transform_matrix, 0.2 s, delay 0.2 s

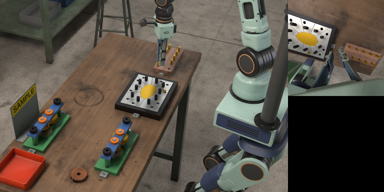R 425 -42 99, -1 1 -100, 67 -74 -1, 21. Base. Camera -248 1374 1126, 37 -70 -62, -87 -49 3
matrix: 0.740 0.673 -0.005 0.425 0.673 -0.740 0.012 -0.042 0.004 -0.012 -1.000 0.099; gripper: 0.021
base: 0.000 0.000 0.000

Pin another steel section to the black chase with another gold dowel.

matrix: 0.734 0.679 0.003 0.462 0.679 -0.734 0.000 -0.093 0.002 0.001 -1.000 0.092
